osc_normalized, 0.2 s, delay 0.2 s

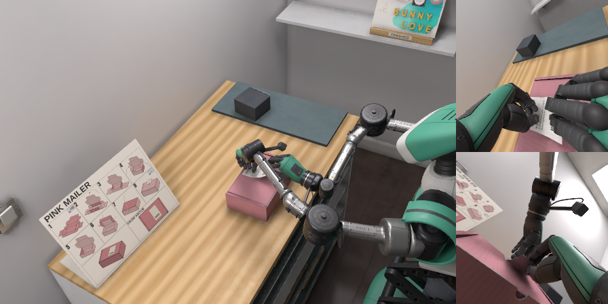R 640 97 971, 86 -13 -50, 51 5 86, 0, tips 16 40 124, 22 51 125, 5 52 124, -12 47 121, -28 50 110. L 703 104 957, 2 -2 -100, -66 75 -2, 4, tips 15 -38 125, 21 -56 125, 4 -57 125, -13 -57 122, -27 -59 109. Base. Camera 81 1121 2173, 42 -59 -69, -85 -51 -8

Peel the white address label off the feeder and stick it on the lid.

[0.000, 0.000, 0.000, 0.000, 0.000, 0.000, 1.00, 0.000, 0.000, 0.000, -0.004, 0.007, 0.003, 0.000, 0.000, 0.000, 0.000, 0.000, 0.000, 0.000, 0.000, 0.000, -0.004, 0.003, -0.022, 0.000, 0.000, 0.000, 0.91, 0.000, 0.000, 0.000, 0.000, 0.000, 0.000, 0.000, 0.000, 0.000, 0.000, 0.000, 0.000, 0.000, 0.000, 0.000, 0.000, 0.000, 0.000]
